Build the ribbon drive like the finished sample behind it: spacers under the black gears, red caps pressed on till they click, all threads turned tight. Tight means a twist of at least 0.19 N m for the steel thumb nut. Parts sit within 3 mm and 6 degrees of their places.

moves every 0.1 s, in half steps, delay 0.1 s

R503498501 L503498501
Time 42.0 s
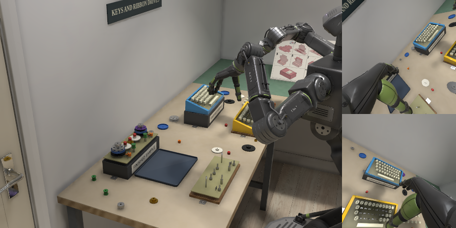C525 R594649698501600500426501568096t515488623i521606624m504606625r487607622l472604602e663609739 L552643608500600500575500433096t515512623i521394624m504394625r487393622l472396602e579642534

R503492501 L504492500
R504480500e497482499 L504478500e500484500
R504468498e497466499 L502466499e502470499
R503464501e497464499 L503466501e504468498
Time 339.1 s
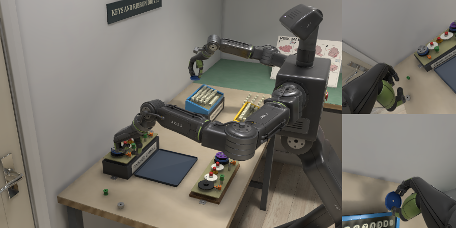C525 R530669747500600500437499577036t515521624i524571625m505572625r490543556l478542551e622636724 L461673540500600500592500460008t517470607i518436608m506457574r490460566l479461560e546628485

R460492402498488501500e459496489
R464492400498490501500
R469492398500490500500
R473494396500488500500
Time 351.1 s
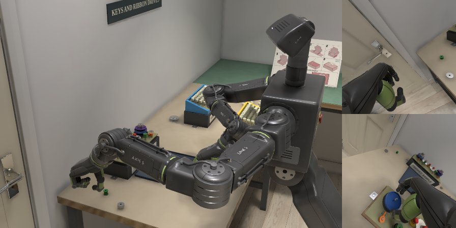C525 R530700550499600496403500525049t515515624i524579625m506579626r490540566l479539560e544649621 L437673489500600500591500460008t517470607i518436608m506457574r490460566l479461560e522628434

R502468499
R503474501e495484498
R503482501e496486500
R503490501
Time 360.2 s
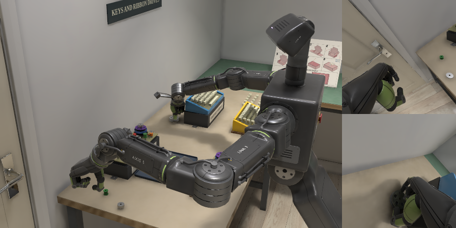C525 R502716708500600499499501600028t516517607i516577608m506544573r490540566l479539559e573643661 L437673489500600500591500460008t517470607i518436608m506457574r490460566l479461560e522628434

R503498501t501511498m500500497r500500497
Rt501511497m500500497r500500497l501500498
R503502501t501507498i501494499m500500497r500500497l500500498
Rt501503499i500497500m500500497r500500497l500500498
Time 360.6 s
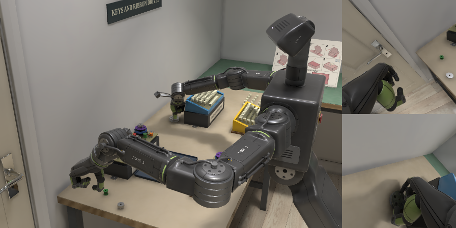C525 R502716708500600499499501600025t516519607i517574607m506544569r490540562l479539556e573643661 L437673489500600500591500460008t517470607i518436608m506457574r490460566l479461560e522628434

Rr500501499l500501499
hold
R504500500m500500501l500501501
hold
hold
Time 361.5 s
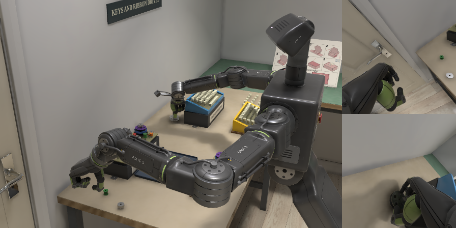C525 R502713708501600499499501600025t516519607i516574607m506544568r490541561l479540555e574642662 L437673489500600500591500460008t517470607i518436608m506457574r490460566l479461560e522628434

R504436485501496502500
R507424482500496500500
R506416478500494500500e522456517
R506418473500494500500
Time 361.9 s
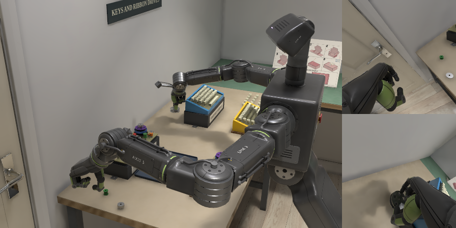C525 R503699704500600500496500600025t516519607i516574608m506544568r490541561l479540555e579636666 L437673489500600500591500460008t517470607i518436608m506457574r490460566l479461560e522628434

R509434459499490498500
R511452443499486498500
R516472426500482500500
R519480407498478501500
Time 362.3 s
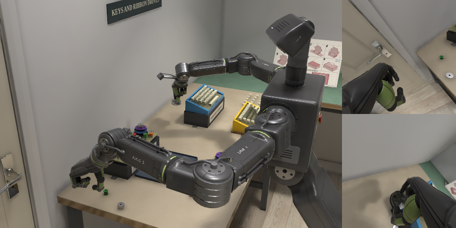C525 R505686694500600500487500599025t516519607i516574608m506544568r490541561l479540555e584629669 L437673489500600500591500460008t517470607i518436608m506457574r490460566l479461560e522628434

R520490398498476501500e521492508
R518494394500476500500e510490504
R520496394499476498500
R520498394497476499500
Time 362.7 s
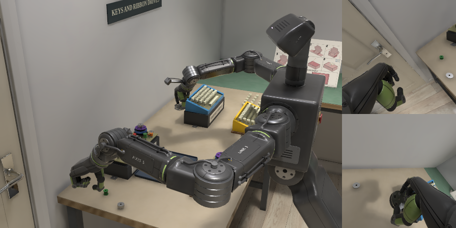C525 R509684672500600501470499595025t516519607i516574608m506544568r490541561l479540555e589627671 L437673489500600500591500460008t517470607i518436608m506457574r490460566l479461560e522628434

R518500394497474499500
R518500394499474498500
R520500394500474500500e477496492
R520500394498476501500
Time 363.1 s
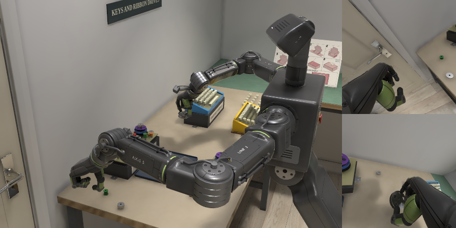C525 R513684649500600501452500588025t516519607i516574608m506544568r490541561l479540555e588628671 L437673489500600500591500460008t517470607i518436608m506457574r490460566l479461560e522628434

R520500394497476499500
R520502394499476498500
R519502396500476500500
R521502396498474501500e445500469
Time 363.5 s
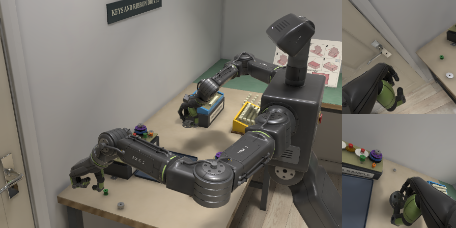C525 R517685625500600501437500578025t516519607i516574608m506544568r490541561l479540555e580628667 L437673489500600500591500460008t517470607i518436608m506457574r490460566l479461560e522628434

R521502396497474499500
R521502396499474498500
R521504396500476500500
R520506394498476501500e432504442 L503498501
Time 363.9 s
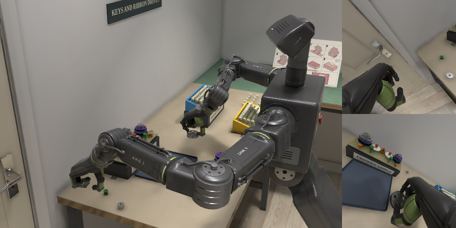C525 R521686602500600500423500564025t516519607i516574608m506544568r490541561l479540555e568629659 L437673489500600500591501460008t517470607i518436608m506457574r490460566l479461560e522629434

R519504396498476501500e432484431 Le498494501
R521504396500474500500e432480422
R521506396500474500500e436472416
R521510397499476498500e443484411
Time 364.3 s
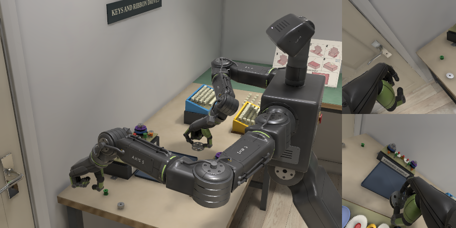C525 R525687579500600500413500549025t516519607i516574608m506544568r490541561l479540555e553627644 L437673489500600500591500460008t517470607i518436608m506457574r490460566l479461560e522628434

R521508396498476501500e450500413
R520510400498476501500e461528419
R518512414500478500500e474554429
R513514429500484500500e484570448
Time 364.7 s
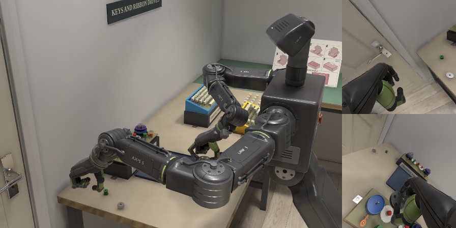C525 R529690557500600500405500532025t516519607i516574608m506544568r490541561l479540555e542628625 L437673489500600500591500460008t517470607i518436608m506457574r490460566l479461560e522628434

R510518452498490501500e496568465
R507518475498494501500e503554481
R503514492e506540493
R504508498e506528498
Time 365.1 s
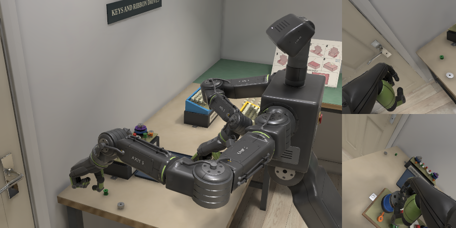C525 R530694548500600500403500525025t516519607i516574608m506544568r490541561l479540555e540641617 L437673489500600500591500460008t517470607i518436608m506457574r490460566l479461560e522628434

R503502501e504516498
hold
hold
hold
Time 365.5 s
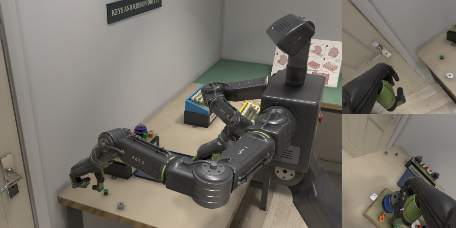C525 R530695548500600500403500525025t516519607i516574608m506544568r490541561l479540555e541645617 L437673489500600500591500460008t517470607i518436608m506457574r490460566l479461560e522628434

hold
hold
R503498503
hold
Rt502503500i500497499m500500501r500500501l500499501
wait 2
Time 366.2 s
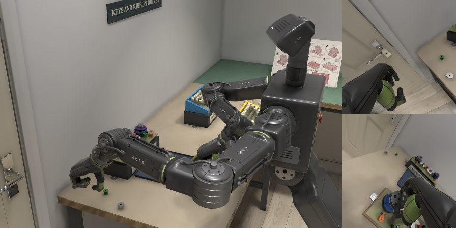C525 R530695548500600500403500525025t516519607i516574608m506544568r490541561l479540555e541645617 L437673489500600500591500460008t517470607i518436608m506457574r490460566l479461560e522628434

hold
hold
hold
R502502504
R500506504e506518504
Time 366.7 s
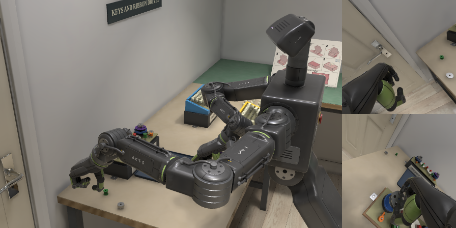C525 R530695548500600500403500525025t517519607i516574607m506544569r490540562l478540556e541645617 L437673489500600500591500460008t517470607i518436608m506457574r490460566l479461560e522628434

R502506504e508526503
R503506501e506524499
R503504501e506520498
R503504501e507522497
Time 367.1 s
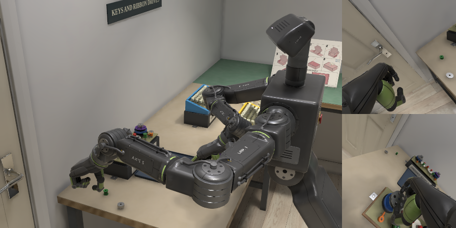C525 R530696548500600500403500525025t517519607i516574607m506544569r490540562l478540556e543649618 L437673489500600500591500460008t517470607i518436608m506457574r490460566l479461560e522628434

R503504501e508522499
R502504499e507522497
R503504501e507520497
R503504501e506518498
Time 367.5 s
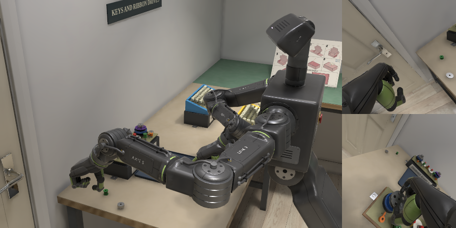C525 R530698548500600500403500525025t517519607i516574607m506544569r490540562l478540556e544654618 L437673489500600500591500460008t517470607i518436608m506457574r490460566l479461560e522628434

Re504512498
hold
hold
hold
R503502501
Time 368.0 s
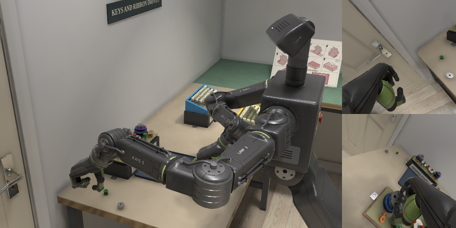C525 R530698548500600500403500525025t517519607i516574607m506544569r490540562l478540556e546657618 L437673489500600500591500460008t517470607i518436608m506457574r490460566l479461560e522628434

R503508501
R503510501
R503508501e506516499
R503504501e506516499
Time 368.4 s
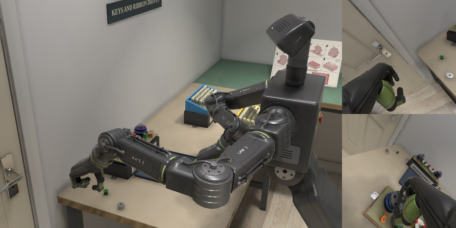C525 R530700548500600500403500525025t517519607i516574607m506544569r490540562l478540556e546657618 L437673489500600500591500460008t517470607i518436608m506457574r490460566l479461560e522628434

hold
hold
R503506501
R503514501e510520498
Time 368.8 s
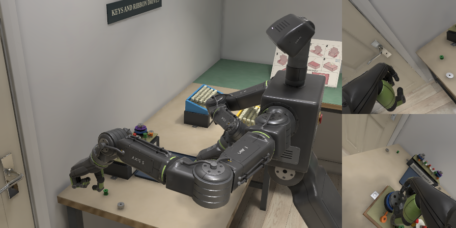C525 R530701548500600500403500525025t517519607i516574607m506544569r490540562l478540556e547659618 L437673489500600500591500460008t517470607i518436608m506457574r490460566l479461560e522628434

R503512501e513526499
R503506501e510522498
R503502501
hold
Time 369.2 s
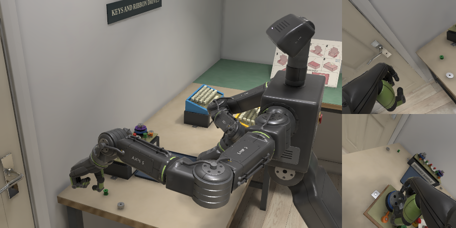C525 R530703548500600500403500525025t517519607i516574607m506544569r490540562l478540556e549664618 L437673489500600500591500460008t517470607i518436608m506457574r490460566l479461560e522628434

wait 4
Rt500503499
hold
hold
hold
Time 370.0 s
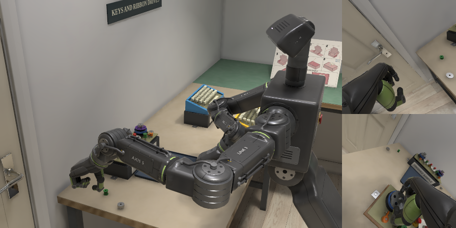C525 R530703548500600500403500525025t517519607i516574607m506544569r490540562l478540556e549664618 L437673489500600500591500460008t517470607i518436608m506457574r490460566l479461560e521628434

hold
hold
hold
hold
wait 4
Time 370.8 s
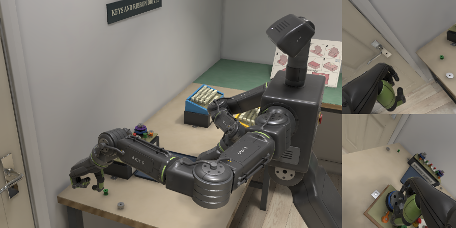C525 R530703548500600500403500525025t517519607i516574607m506544569r490540562l478540556e549664618 L437673489500600500591500460008t517470607i518436608m506457574r490460566l479461560e522628434

hold
Rt500502499i500498499 L504494514t500506500i499495500
Rt500501500i500499500 L504496529
Rt499498500i500502500 L502508551
R503496501t499496502i499504500 L500526567
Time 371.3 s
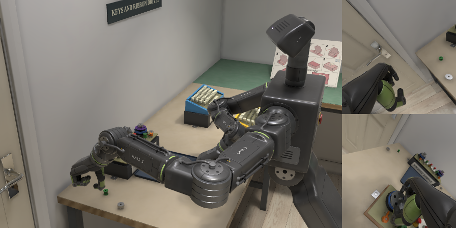C525 R530703548500600500403500525025t517519607i516574607m506544569r490540562l478540556e549664618 L437672492500600500591501460014t517474607i517432608m506456574r490460566l479461560e520628435

R503486501t499495503i499505502 L502540582i500500499
R501472502t500497502 L501548589
R495462509m500500503r500500502l500500502 L502554591
R486458519m500500504e487460514 L501556589498500501500
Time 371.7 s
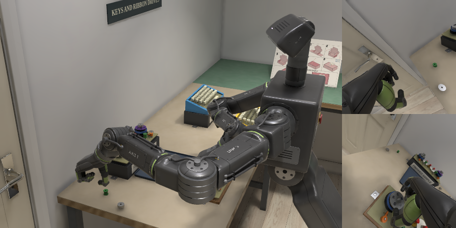C525 R530701548500600500403500525032t516514610i516579609m506544569r490540562l478540556e549663618 L436681508500600500591500459017t517475607i517431608m506456574r490460566l479461560e513631443

R472460540m500500504e484426544 L502560586
R459464561r500500502l500500501e490402567 L502560586
R452466577t499500499l501500501e507408582 L501562584
R453468583m500500501r500500502e526438580 L501560580
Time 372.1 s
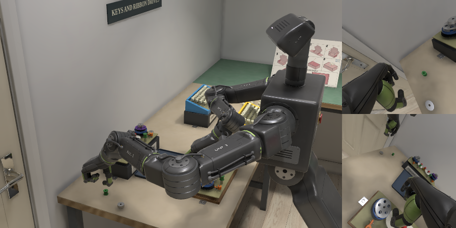C525 R523693556500600500403500525032t516514609i515579609m506544573r490540564l478539558e546649627 L436694527500600500591500459017t517475607i517431607m506456574r490460566l479461560e504637455

R454470587l501500501 L502556566
R458472590 L502548551
R464474594 L502538534
R469474596 L502528519500502500500
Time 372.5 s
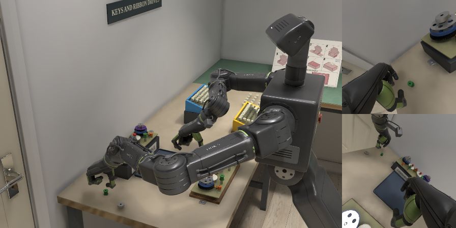C525 R513687575500600500403501525032t515514609i515579609m506544574r490540566l479539559e554639644 L436707542500600500591500459017t517475607i517431607m506456574r490460566l479461560e499644467

R474476598 L503518507
R479478598501498502500 L503508501
R484478600 L502500499
R489478601
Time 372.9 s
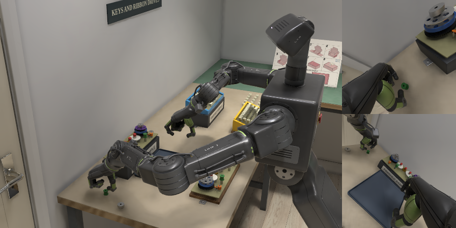C525 R506682596500600500403500525032t515514609i515579609m506544574r490540566l479539559e567635658 L436712545500600500591500458017t517475607i517431607m506456574r490460566l479461560e499646470

R496480602
R500482602
R505482602
R509482603
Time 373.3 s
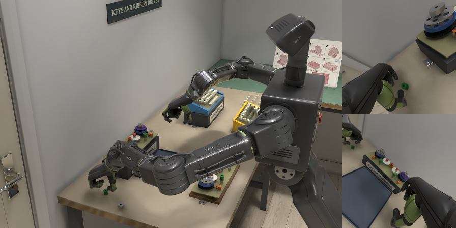C525 R504678618500600500403500524032t515514609i515579609m506544574r490540566l479539559e582633668 L436712545500600500591500458017t517475607i517431607m506456574r490460566l479461560e499646470

R515484600
R519484601
R524486598e563488515
R529486599502500499500e559484512
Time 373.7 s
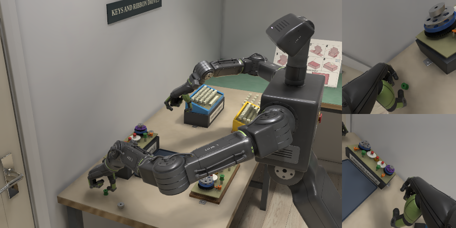C525 R506674641500600499403500524032t515514609i515579609m506544574r490540566l479539559e597631673 L436712545500600500591500458017t517475607i517431607m506456574r490460566l479461560e499646470

R533486597
R536488595 L502498499
R539490588
R541494580
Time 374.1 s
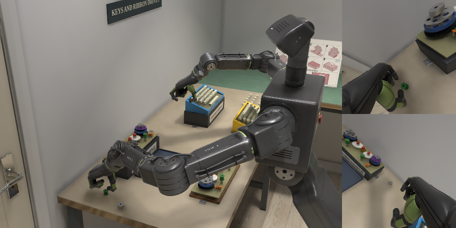C525 R513672662500600500403500524032t515514609i515579609m506544574r490540566l479539559e611629676 L436712545500600500591500458017t517475607i517431607m506456574r490460566l479461560e499647470

R536496565
R531500552
R520506533
R512506517
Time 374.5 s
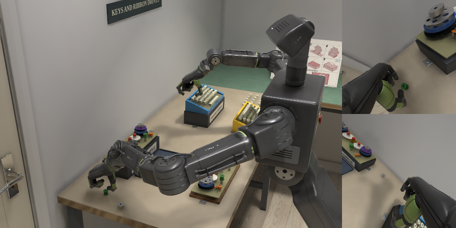C525 R520672677500600500403500524032t515514609i515579609m506544574r490540566l479539559e620629676 L436712545500600500591500458017t517475607i517431607m506456574r490460566l479461560e499647470

R505504507
hold
hold
hold
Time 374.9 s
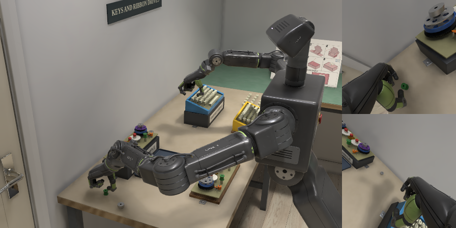C525 R522673680500600500403500524032t515514609i515579609m506544574r490540566l479539559e622629676 L436712545500600500591500458017t517475607i517431607m506456574r490460566l479461560e499647470

hold
hold
R499496494 L500498496
hold
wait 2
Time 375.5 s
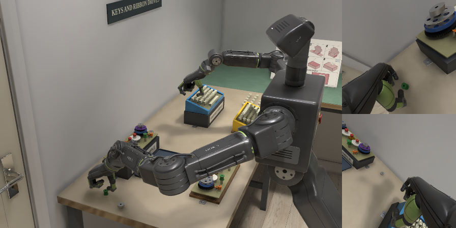C525 R522673679500600500403500524032t515514609i515579609m506544574r490540566l479539559e621629676 L436712545500600500591500458017t517475607i517431607m506456574r490460566l479461560e499647470

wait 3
L505502502e498496505
L509508507
L507510506
L505514502
R503498497 L502508499
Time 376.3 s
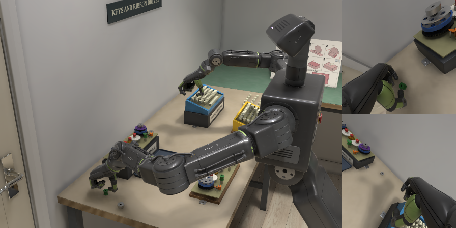C525 R522673680500600500403500524032t515514609i515579609m506544574r490540566l479539559e621629676 L437714546500600500591500458017t517475607i517431607m506456574r490460566l479461560e499647471

L502504499
hold
hold
hold
